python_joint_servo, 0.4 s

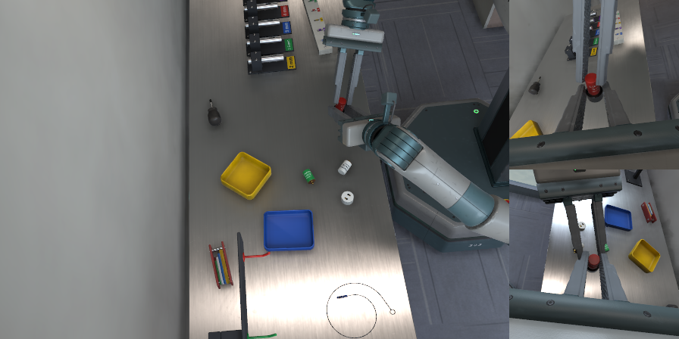R joints 63 11 -67 115 -126 74 4, 528 191 173, 23 66 -71, 97 -11 21, 20. L joints 15 44 -7 123 -93 72 -47, 534 201 140, 32 -78 -53, -95 -23 -23, 29. Torso joints 693. Camera 688 934 1187, 5 -49 -87, -99 6 -9
right.servo_j([1.093, 0.193, -1.172, 2.003, -2.201, 1.285, 0.073])
right.gripper.move(0.020)
left.servo_j([0.266, 0.770, -0.117, 2.144, -1.630, 1.264, -0.828])
left.gripper.move(0.029)
torso.move(0.693)

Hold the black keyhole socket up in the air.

right.servo_j([1.187, 0.192, -1.183, 1.835, -1.853, 1.243, -0.394])
right.gripper.move(0.014)
left.servo_j([0.268, 0.770, -0.118, 2.142, -1.624, 1.267, -0.834])
left.gripper.move(0.021)
